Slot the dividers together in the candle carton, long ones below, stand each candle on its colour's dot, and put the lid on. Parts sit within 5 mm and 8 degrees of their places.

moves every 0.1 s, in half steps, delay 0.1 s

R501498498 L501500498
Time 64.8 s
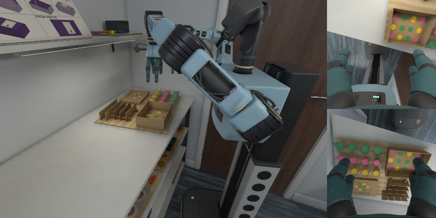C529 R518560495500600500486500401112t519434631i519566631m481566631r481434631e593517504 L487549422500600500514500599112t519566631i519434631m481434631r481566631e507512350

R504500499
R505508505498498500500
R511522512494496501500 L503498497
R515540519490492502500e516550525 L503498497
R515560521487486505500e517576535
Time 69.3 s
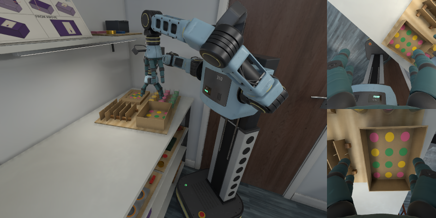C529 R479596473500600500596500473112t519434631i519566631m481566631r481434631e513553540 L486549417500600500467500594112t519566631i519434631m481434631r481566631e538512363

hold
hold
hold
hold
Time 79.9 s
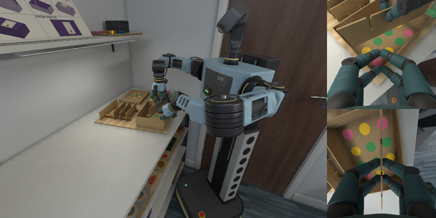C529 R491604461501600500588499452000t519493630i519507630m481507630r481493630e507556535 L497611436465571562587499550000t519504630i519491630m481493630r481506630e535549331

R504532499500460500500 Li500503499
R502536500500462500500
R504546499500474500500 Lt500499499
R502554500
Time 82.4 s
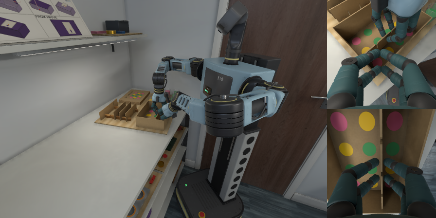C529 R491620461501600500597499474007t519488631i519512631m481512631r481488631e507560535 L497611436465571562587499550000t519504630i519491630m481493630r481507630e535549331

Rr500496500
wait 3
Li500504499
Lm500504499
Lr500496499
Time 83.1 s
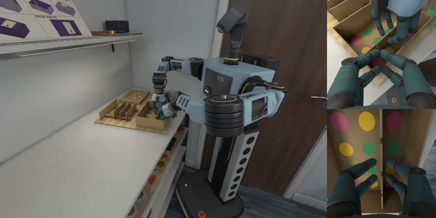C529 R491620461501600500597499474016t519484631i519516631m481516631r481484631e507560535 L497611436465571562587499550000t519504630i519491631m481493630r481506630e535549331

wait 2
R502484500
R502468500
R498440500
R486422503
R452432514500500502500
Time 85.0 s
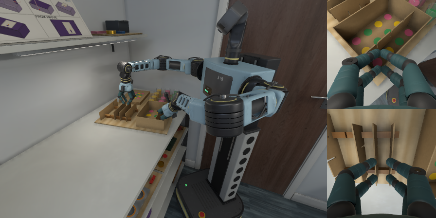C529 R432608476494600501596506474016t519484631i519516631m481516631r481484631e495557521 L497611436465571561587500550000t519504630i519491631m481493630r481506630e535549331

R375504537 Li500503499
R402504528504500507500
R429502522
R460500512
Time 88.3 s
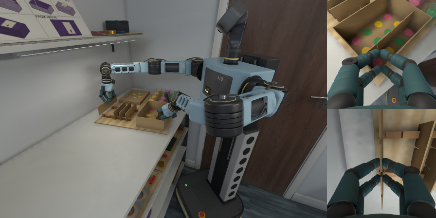C529 R403607484488599503596512474000t519493630i519507630m481507630r481493630e485555499 L497611436465571562587499550000t519504630i519491631m481493630r481507630e535549331

R587444476500508500500
R616474469500512498500
R630490466500514498500 Lr500496499
R635498462499514496500
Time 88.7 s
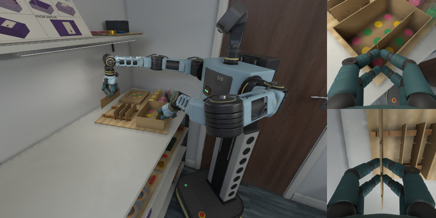C529 R415598481487599504594513470000t519493630i519507630m481507630r481493630e491554515 L497611436465571562587499550000t519504630i519491631m481493630r481507630e535549331

R634502460499514496500e545502567
R634502460499514496500e543498555
R635504462499514494500
R635504462499514494500 Lm500504499
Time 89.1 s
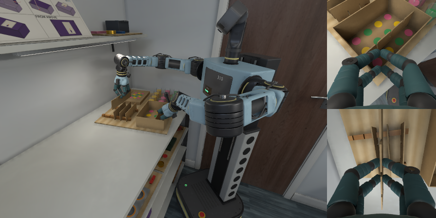C529 R435598475488599505592513463000t519493630i519507630m481507630r481493630e498554526 L497611436465571562587499550000t519504630i519491631m481493630r481506630e535549331

R635504462497514495500
R633502461497514497500
R633502461499514496500
R629502462499514496500
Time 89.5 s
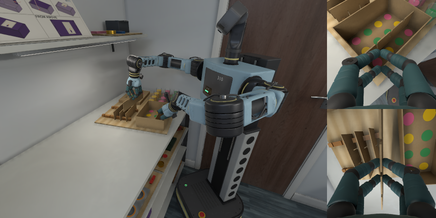C529 R455598470489599505589512456000t519493630i519507630m481507630r481493630e503554532 L497611436465571562587499550000t519504630i519491631m481493630r481506630e535549331

R623502463499514496500
R602502471499512496500
R579502478499508496500
R550502486
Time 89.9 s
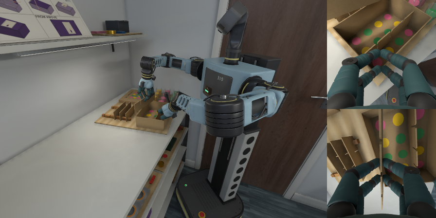C529 R473599465490599505586511450000t519493630i519507630m481507630r481493630e505554533 L497611436465571562587500550000t519504630i519491631m481493630r481506630e535549331

hold
hold
hold
R504500499500500498500
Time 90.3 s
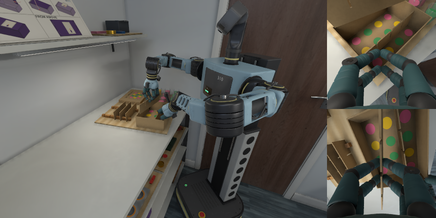C529 R477599464491599505585510449000t519493630i519507630m481507630r481493630e505554533 L497611436465571562587500550000t519504630i519491631m481493630r481507630e535549331

hold
R502502500
R500510502497502497500
R501522504497502495500
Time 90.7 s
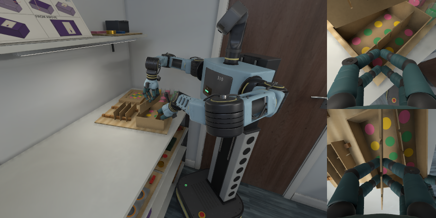C529 R477599464492600505585509449000t519493630i519507630m481507630r481493630e505554534 L497611436465571562587500550000t519504630i519491631m481493630r481507630e535549331

R501534504497496495500
R502538501497490497500
R502536501500476498500
R502530500500464500500
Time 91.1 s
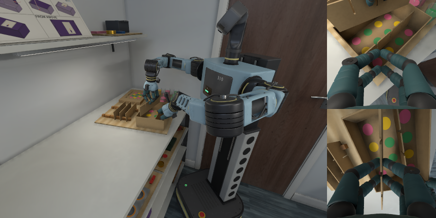C529 R477604465495600503587506451000t519493630i519507630m481507630r481493630e506556535 L497611436465571562587500550000t519504630i519491631m481493630r481507630e535549331

R502530500500460500500
R502536500500462500500
R502546500500472500500
R504556499
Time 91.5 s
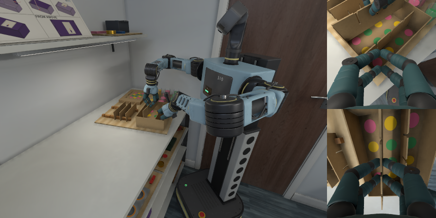C529 R477610465495600502595506469000t519493630i519507630m481507630r481493630e507557535 L497611436465571562587500550000t519504630i519491631m481493630r481507630e535549331

R502552500
R504542499
R502530500
R502522500t500507497i500489495m500489495r500510495
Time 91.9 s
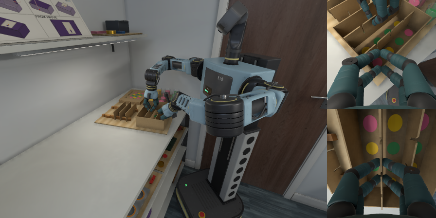C529 R477617465495600502596505474000t519493630i519507630m481507630r481493630e507559535 L497611436465571562587500550000t519504630i519491631m481493630r481507630e535549331

R502514500t500502499i500496499m500496499r500503499
Rt500499500i500501500m500501500r500499500
Rt500498500i500501500m500502500r500499500
hold
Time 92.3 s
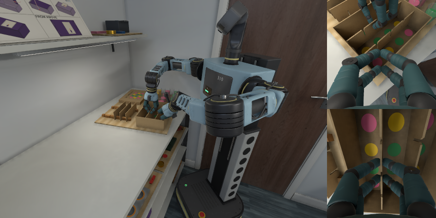C529 R477620465495600502596506473001t519492631i519508631m481509631r481492631e507560535 L497611436465571562587500550000t519504630i519491631m481493630r481507630e535549331

hold
Rt500499500i500502500m500501500r500498500
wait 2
Rt500499500m500501500
Rt500498500i500501500m500501500r500499500
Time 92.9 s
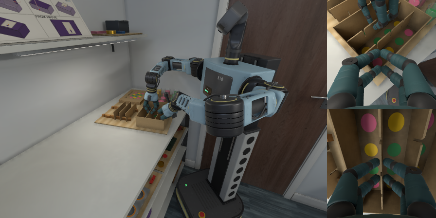C529 R477620465495600502596506473004t519490631i519511631m481510631r481490631e507560535 L497611436465571562587500550000t519504630i519491631m481493630r481507630e535549331

Ri500501500r500499500
Rm500501500
Ri500501500m500501500r500499500
Rt500496500i500505500m500505500r500495500
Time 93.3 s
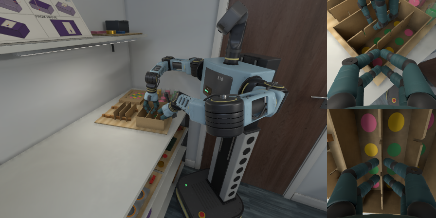C529 R477620465495600502596506473007t519488631i519512631m481511631r481489631e507560535 L497611436465571562587500550000t519504630i519491631m481493630r481507630e535549331

hold
hold
hold
hold
hold
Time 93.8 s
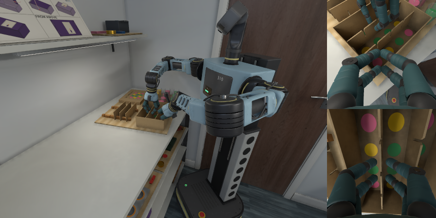C529 R477620465495600502596506473016t519484631i519516631m481516631r481484631e507560535 L497611436465571562587500550000t519504630i519491631m481493630r481507630e535549331

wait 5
R502484500
R502464500e498482500
R493436504e500478502
R478420512
R442436531499500496500
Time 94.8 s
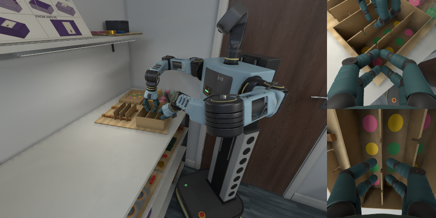C529 R477614465495600502596506473016t519484631i519516631m481516631r481484631e508557536 L497611436465571562587500550000t519504630i519491631m481493630r481507630e535549331

R407464550499500494500
R384490564498500492500
R382504566499500494500
R402508555499498496500
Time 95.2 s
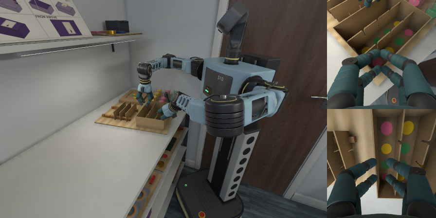C529 R463608472498600501596502473016t519484631i519516631m481516631r481484631e507556535 L497611436465571562587500550000t519504630i519491631m481493630r481507630e535549331

R428508541500498498500
R456504523
R478502512500500500500
hold
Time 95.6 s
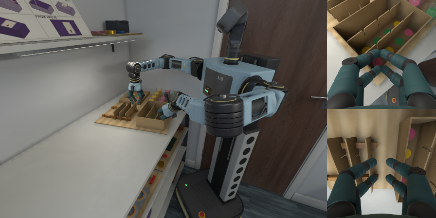C529 R451609479500600500597500474016t519484631i519516631m481516631r481484631e505557533 L497611436465571562587500550000t519504630i519491631m481493630r481507630e535549331

hold
hold
hold
R494506501
R484512504
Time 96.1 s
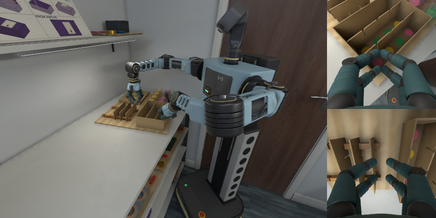C529 R451610479500600500597500474016t519484631i519516631m481516631r481484631e505557533 L497611436465571562587500550000t519504630i519491631m481493630r481507630e535549331

R473524507
R469532508
R475540506
R484542504500500502500t500504500i500495500m500495500r500504500
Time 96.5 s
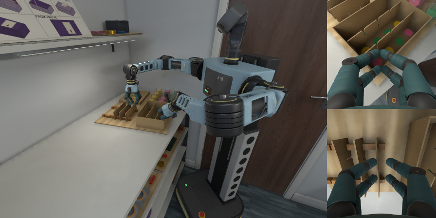C529 R446614480501600500597499474016t519484631i519516631m481516631r481484631e503558531 L497611436465571562587500550000t519504630i519491631m481493630r481507630e535549331

R494540501
R500536500i500495500r500504500
R502524500t500504500i500495500m500495500r500504500
Rt500504500i500495500m500495500r500504500
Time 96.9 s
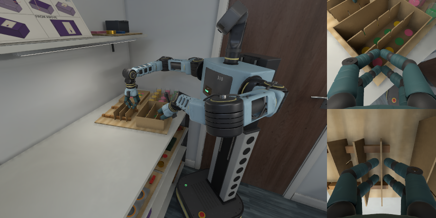C529 R445620480500600500597500474006t519488631i519511631m481511631r481488631e502560531 L497611436465571562587500550000t519504630i519491631m481493630r481507630e535549331

Rt500504500i500495500r500504500
Rt500504500i500495500m500495500r500504500
Rt500499500i500499500m500499500r500504500
Rt500502499i500496498m500497498r500503499
R502500500t500506497i500490495m500491495r500509496
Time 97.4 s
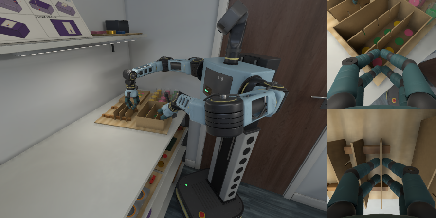C529 R445621480500600500597500474001t519491631i519508632m481508631r481491631e502560531 L497611436465571562587500550000t519504630i519491631m481493630r481507630e535549331

Rt500510495i500484492m500485492r500514492
Rt500510495i500484492m500484492r500515492
hold
R504490499t500509496
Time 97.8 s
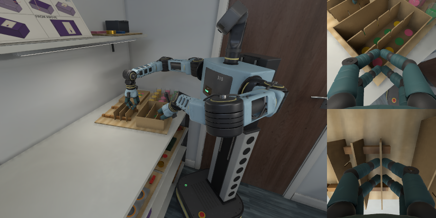C529 R445621480500600500597500474000t519493630i519506631m481507630r481493630e503560531 L497611436465571562587500550000t519504630i519491631m481493630r481507630e535549331

R504476499
R502450500
R501424498
R505404497500498500500
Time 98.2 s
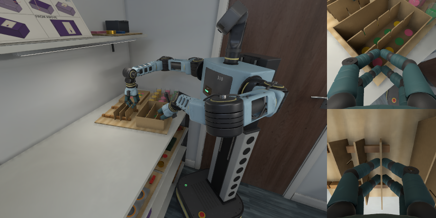C529 R445615481500600500597500474000t519493630i519506631m481507630r481493630e503559531 L497611436465571562587500550000t519504630i519491631m481493630r481507630e535549331

R509394494500492500500e496470499
R518406491500482500500
R530430486502470500500
R541458484502460500500
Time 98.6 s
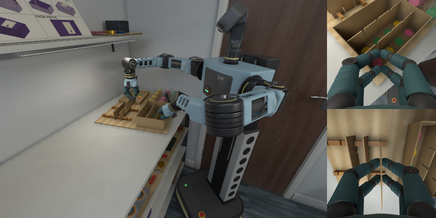C529 R447601480499600500598501481000t519493630i519506631m481507630r481493630e503555531 L497611436465571562587500550000t519504630i519491631m481493630r481507630e535549331

R547478480502454500500
R549490480500450500500
R549498480500450498500
R549500480500450498500
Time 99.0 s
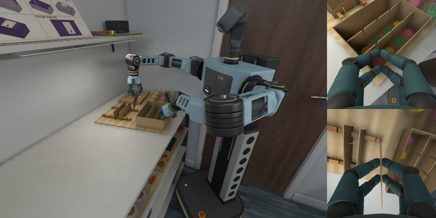C529 R454598477499600500600501506000t519493630i519506631m481507630r481493630e505554533 L497611436465571562587500550000t519504630i519491631m481493630r481507630e535549331

R548500478500450498500
R548500478500450500500
R549500480500450500500
R549500480500448500500
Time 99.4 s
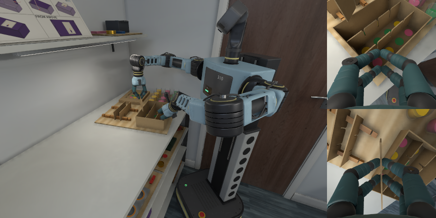C529 R461598474499600500594501533000t519493630i519506631m481507630r481493630e506554535 L497611436465571562587500550000t519504630i519491631m481493630r481507630e535549331

R549500480500450498500
R550500479500450498500
R550500479500450498500
R550500477500450500500
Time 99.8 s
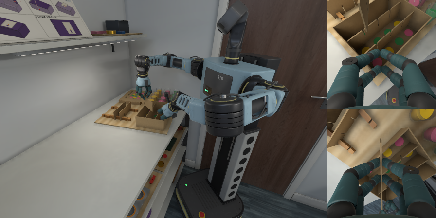C529 R468599471500600500582500557000t519493630i519506631m481507630r481493630e508554536 L497611436465571562587500550000t519504630i519491631m481493630r481507630e535549331

R548500478500450500500
R546500478500452500500
R543500481500454500500
R535500485500464500500
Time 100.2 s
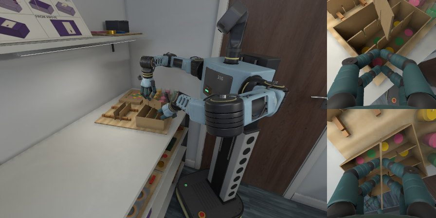C529 R476599468499600500564500577000t519493630i519506631m481507630r481493630e508554536 L497611436465571562587500550000t519504630i519491631m481493630r481507630e535549331

R522500490500476500500
R513500495
hold
hold
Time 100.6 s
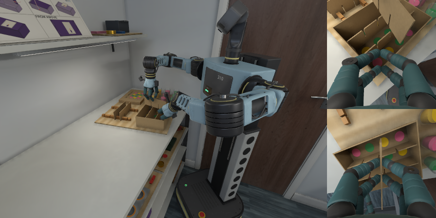C529 R478599467499600500556500583000t519493630i519506631m481507630r481493630e508555536 L497611436465571562587500550000t519504630i519491631m481493630r481507630e535549331

hold
R502508500501502498500
R502518500
R502524500503502497500
R501526498502498500500
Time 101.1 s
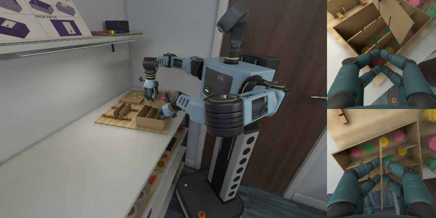C529 R478601467501600501557499582000t519493630i519506631m481507630r481493630e508555536 L497611436465571562587500550000t519504630i519491631m481493630r481507630e535549331

R501518496502488500500
R500510494500478500500
R500504492500466500500
R498502490500460500500
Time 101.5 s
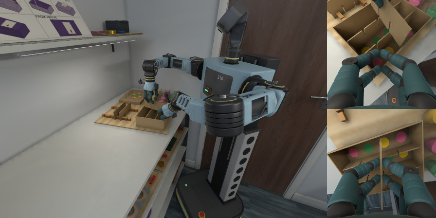C529 R478604466501600501549498587000t519493630i519506631m481507630r481493630e507556535 L497611436465571562587500550000t519504630i519491631m481493630r481507630e535549331

R497500488500458500500e490494492 Le500500500
R498502490500460500500
R500506492500472500500
R501514496
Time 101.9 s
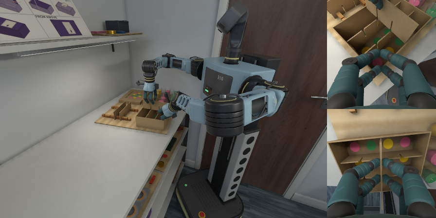C529 R477604465501600501529498596000t519493630i519506631m481507630r481493630e506555534 L497611436465571562587500550000t519504630i519491631m481493630r481507630e535549332

R501522498
R502528500
R502534500
R502536500
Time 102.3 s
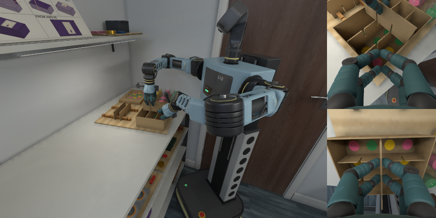C529 R477608465501600501527498596000t519493630i519506631m481507630r481493630e506556534 L497611436465571562587500550000t519504630i519491631m481493630r481507630e535549332

R504536499
R504534499
R504536499
R502538500
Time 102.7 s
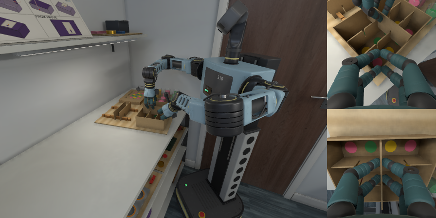C529 R477614465501600502527498596000t519493630i519506631m481507630r481493630e506558534 L497611436465571562587500550000t519504630i519491631m481493630r481507630e535549332

R501538498
R502532500t500506498i500488494m500489495r500511495
R502522500t500502499i500496498m500496498r500504498
Rt500499500i500501500m500501500r500499500
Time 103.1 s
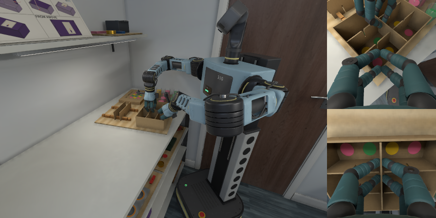C529 R477619465501600501527498596000t519492630i519507631m481507630r481492630e506559534 L497611436465571562587500550000t519504630i519491631m481493630r481507630e535549332

Rt500497500i500503500m500503500r500497500
Rt500495500i500505500m500505500r500495500
hold
Rt500498500i500505500m500504500
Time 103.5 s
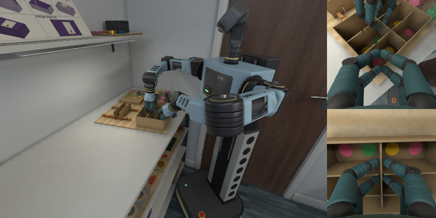C529 R477620465501600501527498596007t519488630i519511631m481511631r481488631e506559534 L497611436465571562587500550000t519504630i519491631m481493630r481507630e535549332

Rt500499500i500504500m500503500r500497500
Rt500499500
Rm500502500
Rt500498500
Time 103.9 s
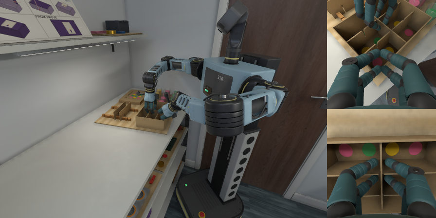C529 R477620465501600501527498596012t519486630i519514631m481514631r481486631e506559534 L497611436465571562587500550000t519504630i519491631m481493630r481507630e535549332

hold
hold
hold
R503490497 L502486500
